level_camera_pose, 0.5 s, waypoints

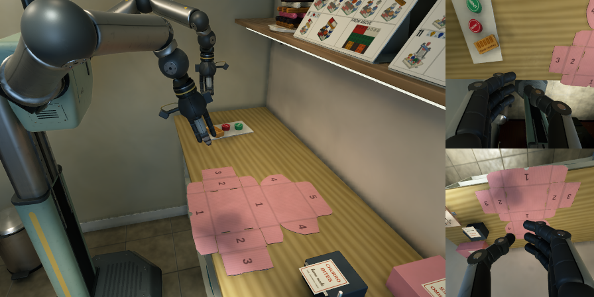R -47 394 743, 33 94 7, -20 0 98, 15, tips 0 -17 144, 23 15 146, 0 15 146, -23 15 146. L -66 430 1238, 0 100 0, 20 0 -98, 14, tips 0 16 144, 23 -15 146, 0 -15 146, -23 -15 146. Base. Camera 730, 0 50 86, 100 0 0
R488598436533594507480500598015t500500500i500500500m500500500r500500500 L483607559500600500520500402014t500500500i500500500m500500500r500500500 B500500500

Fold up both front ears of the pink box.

R488598436533594507480500598016t500499500i500501500m500501500r500501500 L483607560500600500520500402016t500501500i500499500m500499500r500499500 B526363499
